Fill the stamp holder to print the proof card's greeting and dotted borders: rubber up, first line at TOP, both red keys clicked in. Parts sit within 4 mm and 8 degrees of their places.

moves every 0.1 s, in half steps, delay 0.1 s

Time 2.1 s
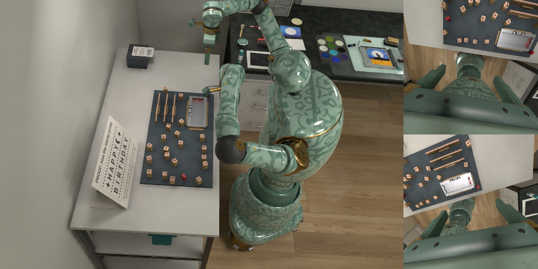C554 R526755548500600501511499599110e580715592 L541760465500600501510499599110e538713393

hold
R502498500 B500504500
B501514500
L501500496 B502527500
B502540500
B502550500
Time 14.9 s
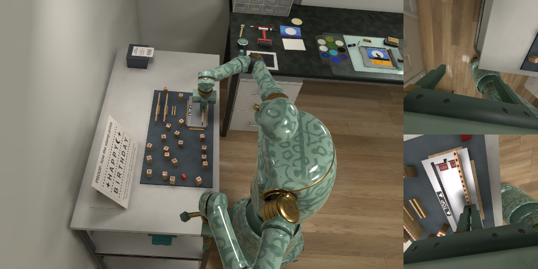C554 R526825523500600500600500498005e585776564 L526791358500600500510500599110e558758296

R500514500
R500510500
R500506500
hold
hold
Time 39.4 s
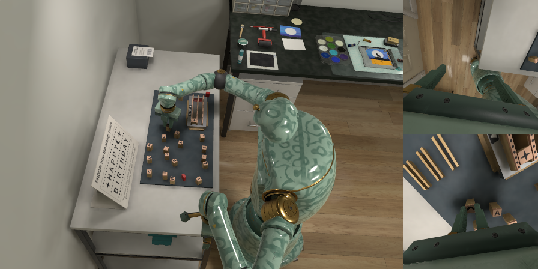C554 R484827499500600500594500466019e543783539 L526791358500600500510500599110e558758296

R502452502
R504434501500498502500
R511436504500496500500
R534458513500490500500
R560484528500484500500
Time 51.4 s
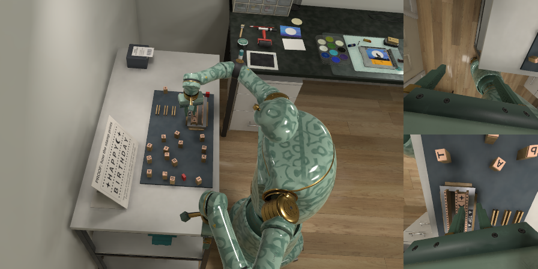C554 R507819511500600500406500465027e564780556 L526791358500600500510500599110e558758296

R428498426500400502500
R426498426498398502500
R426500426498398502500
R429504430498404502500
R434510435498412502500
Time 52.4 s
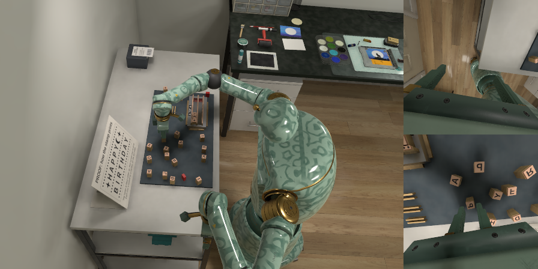C554 R479822483501600501510500400027e534772529 L526791358500600500510500599110e558758296

R500508500498500502500
R500518502
R500522502500498500500
R500518502
R502514500
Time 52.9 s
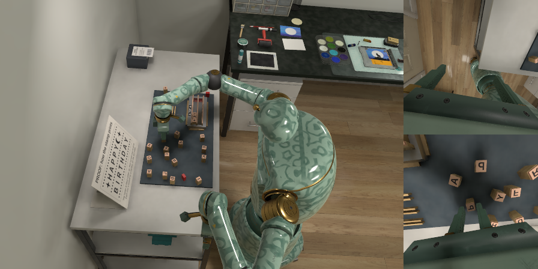C554 R479825483500600500511500401027e535774529 L526791358500600500510500599110e558758296

R502510500
R500504500
hold
hold
R502498500500500500473
hold
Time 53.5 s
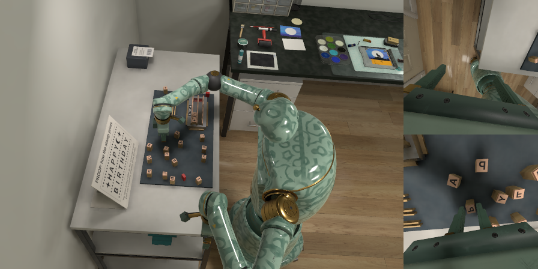C554 R479827483500600500511500401027e535776529 L526791358500600500510500599110e558758296

hold
hold
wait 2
R500476500
R502452502
R505434503500504500500
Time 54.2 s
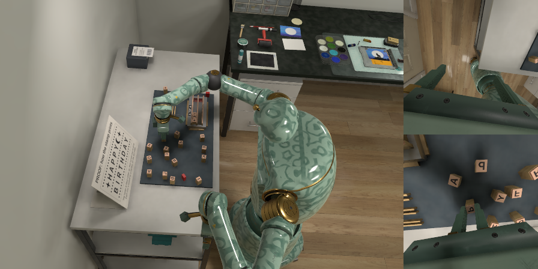C554 R479824483500600500511500401019e535775529 L526791358500600500510500599110e558758296

R510432510500512500500
R530454532500538500500e522490532
R552484558500568498500
R571500580500596498500
R584502592500612498500
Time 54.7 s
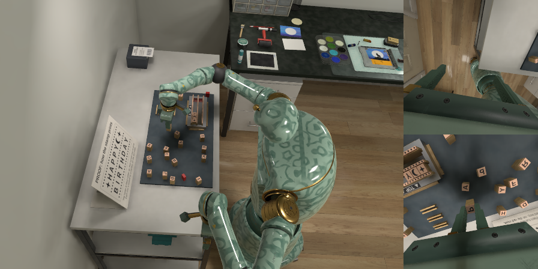C554 R487813492499600500475500403019e540770536 L526791358500600501510499599110e558758296

R590502599500620498500
R590502601499620496500
R588504597499616496500
R579508587499604496500
R557510563500576498500
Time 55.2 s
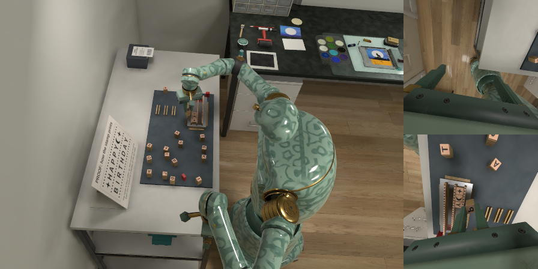C554 R509814517499600500404499473019e564776556 L526791358500600501510499599110e558758296

R535510535502544498500
R516506515502520498500
hold
hold
hold
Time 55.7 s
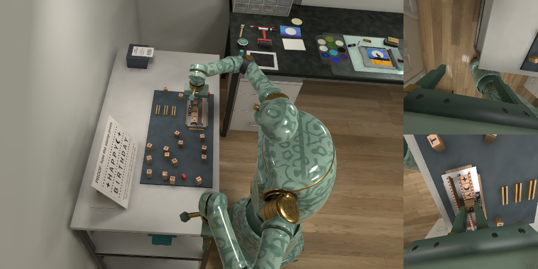C554 R515815524500600500400500502019e575777561 L526791358500600500510500599110e558758296

R500502500
R502506502
R502510502
R502514500
R500520500
R500524498
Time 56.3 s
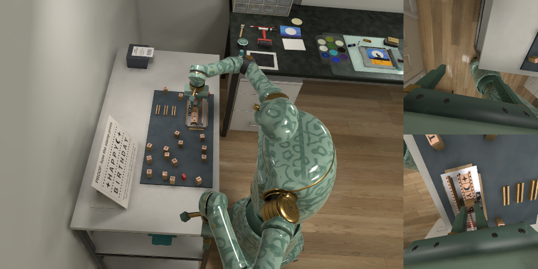C554 R515817524500600500400500502019e575778561 L526791358500600500510500599110e558758296

R502526498
R502524498
R502516500
R500508500
hold
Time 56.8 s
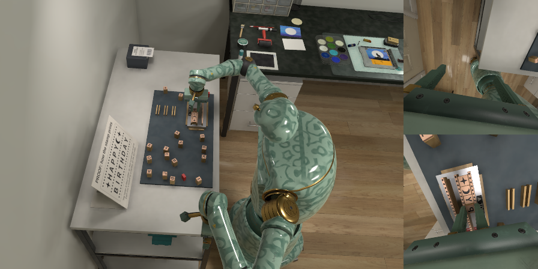C554 R515824523500600500400500502019e576781561 L526791358500600500510500599110e558758296

hold
hold
R502500500500500500510
R502500500500500500508
hold
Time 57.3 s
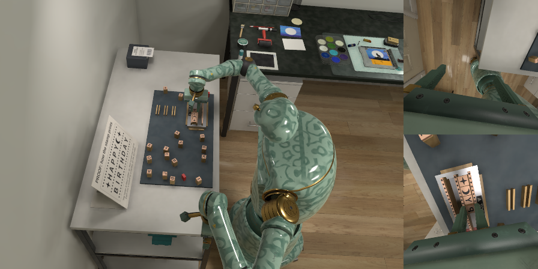C554 R515824523500600500400500502020e576781561 L526791358500600500510500599110e558758296

hold
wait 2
R500486500
R499474494
R492470473
R484478448500502500500
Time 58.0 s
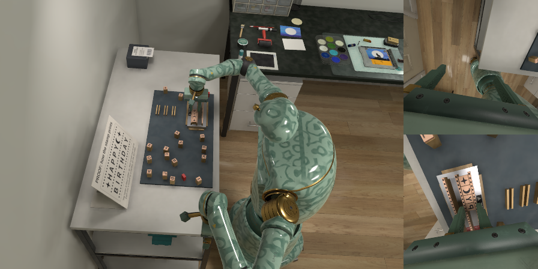C554 R515822523500600500400500502027e575780561 L526791358500600500510500599110e558758296

R472488414500504500500
R465496389500506500500
R459498374500506500500e400498438
R458500376500506500500e404492429
R461504380500506500500e411496424
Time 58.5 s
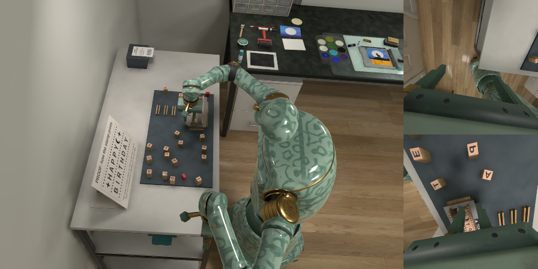C554 R508819500500600500400500505027e556781551 L526791358500600500510500599110e558758296

R465510389498506500500e426498425
R474512422
R486512454498502502500
R496510482
hold
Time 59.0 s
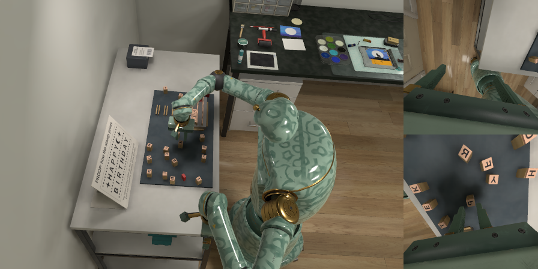C554 R500821476500600500400500509027e539781535 L526791358500600500510500599110e558758296

hold
hold
R500506502
R500516502500498500500
R500520502
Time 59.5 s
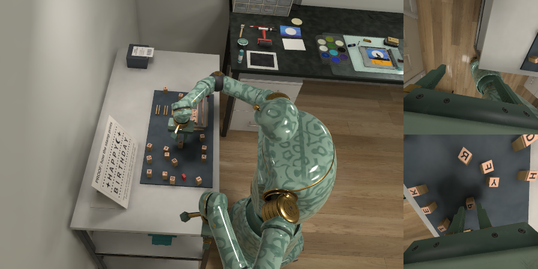C554 R499823476500600500400500509027e539782534 L526791358500600500510500599110e558758296

R502518500
R502512500
R502510500
hold
hold
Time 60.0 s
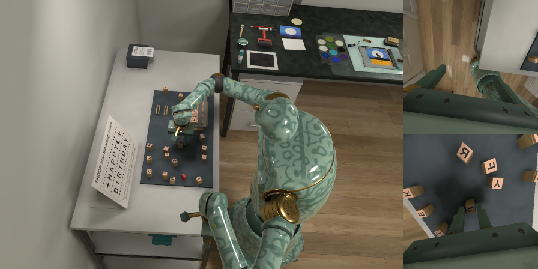C554 R500827476500600500400500509027e540784535 L526791358500600500510500599110e558758296

R500498500
R500498500500500500473
hold
hold
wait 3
R502476500
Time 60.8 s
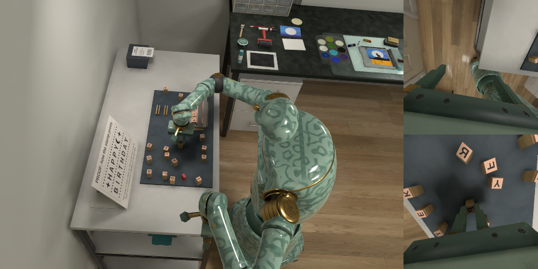C554 R499827476500600500400500509019e540784534 L526791358500600500510500599110e558758296

R502452500
R502434502500498500500
R504434507500490500500
R507458521500464500500
R512484536500436500500
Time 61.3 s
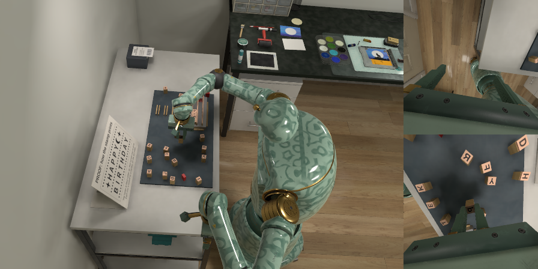C554 R500815476499600500400499506019e539777535 L526791358500600500510500599110e558758296

R518498551500410500500
R519498559500398500500
R520498563500390500500
R521500565500388500500
R521500565500388502500
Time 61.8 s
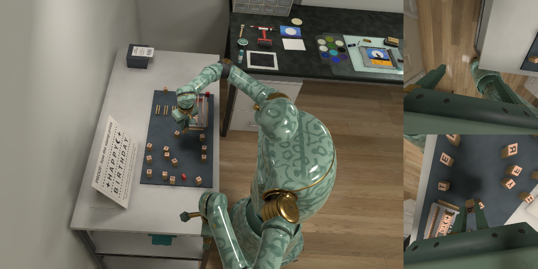C554 R504813490500600500426500432019e548770546 L526791358500600501510499599110e558758296

R521498565500386502500
R520498563502388502500
R520498563502388500500
R518498564500388500500
R518498564500388502500
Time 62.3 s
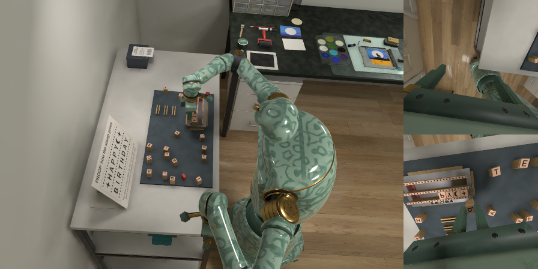C554 R509813506500600500519500402019e562764555 L526791358500600501510499599110e558758296

R520500563500388502500
R520500563502390500500
R519502559502394500500
R516506554502402502500
R513508540500430502500
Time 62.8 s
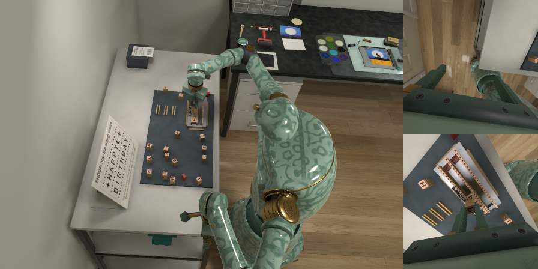C554 R514814523500600500593500463019e575763561 L526791358500600501510499599110e558758296

R507506523500460500500
R504504509500482500500
R500500502502494500500
hold
hold
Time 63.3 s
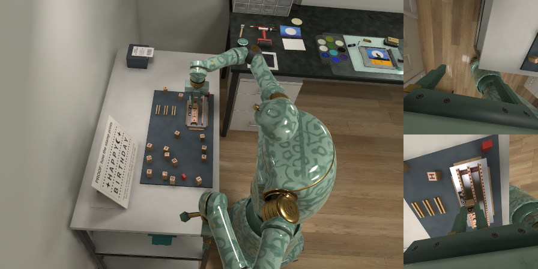C554 R516815529500600500600500498019e580763563 L526791358500600500510500599110e558758296

R502502500
R502506502
R502510502
R500514500
R500520500
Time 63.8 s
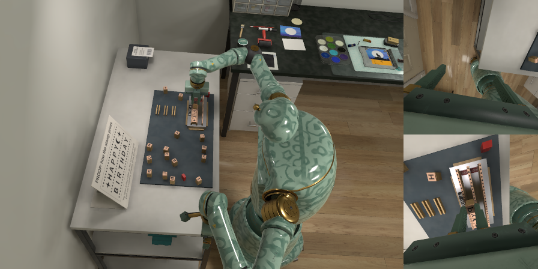C554 R516816529500600500600500498019e580764563 L526791358500600500510500599110e558758296

R500526500
R500526498
R502524498
R500516498
R500510500
